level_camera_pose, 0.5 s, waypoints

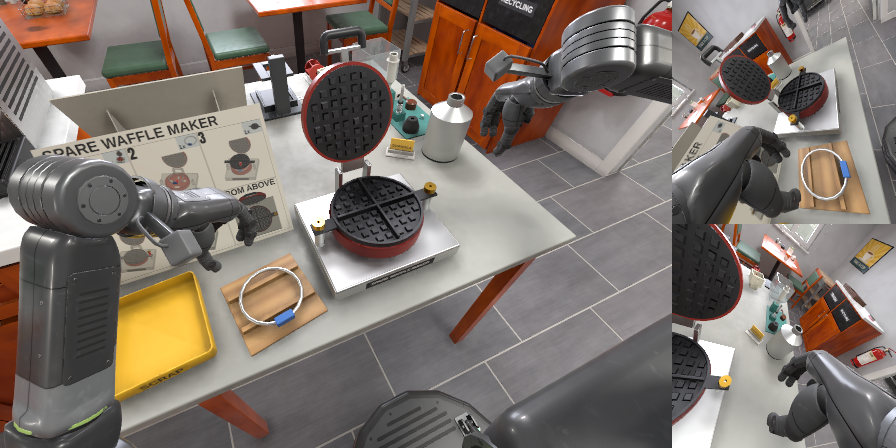R 299 349 499, 0 100 -1, 3 1 100, 45, tips 15 17 124, 24 77 126, 6 77 125, -10 40 66, -22 39 60. L -161 394 275, 0 100 -1, -54 -1 -84, 45, tips 15 -17 124, 24 -77 126, 6 -77 125, -10 -40 66, -21 -39 60. Base. Camera 1394, 0 77 64, 100 0 0
R575587375500600499503501600045t500500500i500500500m500500500r500500500l500500500 L460599319500600499446499416045t500500500i500500500m500500500r500500500l500500500 B500500500

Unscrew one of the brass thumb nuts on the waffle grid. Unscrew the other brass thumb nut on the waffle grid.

R565595378500600500541500591039t501505500i500495500m500496499r500501500l501500499 L469602330500600499403500474039t500495500i500505500m500504499
